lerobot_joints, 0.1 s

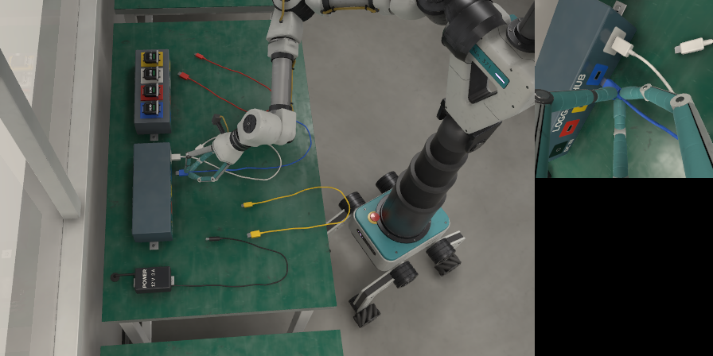R joints 51 52 -83 106 19 -73 -84, 644 -320 35, 55 -28 -79, -70 35 -62, 6, tips 0 -16 196, 5 -2 200, -6 -3 199. Torso joints 422. Base. Camera 941 398 1544, -28 -35 -89, -85 52 6
{"j1.pos": 50.5, "j2.pos": 51.8, "j3.pos": -83.3, "j4.pos": 105.6, "j5.pos": 18.7, "j6.pos": -73.2, "j7.pos": -84.1, "grip.pos": 4, "thumb_x.pos": 0.0, "thumb_y.pos": -16.1, "thumb_z.pos": 196.2, "index_x.pos": 5.5, "index_y.pos": -2.5, "index_z.pos": 199.8, "middle_x.pos": -6.3, "middle_y.pos": -2.6, "middle_z.pos": 199.3, "t1.pos": 421.8, "forward.pos": 0.0, "left.pos": 0.0, "turn_left.pos": 0.0}

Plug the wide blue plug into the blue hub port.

{"j1.pos": 50.1, "j2.pos": 51.2, "j3.pos": -83.7, "j4.pos": 104.7, "j5.pos": 16.6, "j6.pos": -72.9, "j7.pos": -83.3, "grip.pos": 11, "thumb_x.pos": 0.0, "thumb_y.pos": -12.2, "thumb_z.pos": 195.1, "index_x.pos": -16.7, "index_y.pos": -9.1, "index_z.pos": 189.7, "middle_x.pos": 15.3, "middle_y.pos": -8.8, "middle_z.pos": 189.9, "t1.pos": 421.8, "forward.pos": 0.0, "left.pos": 0.1, "turn_left.pos": 0.0}
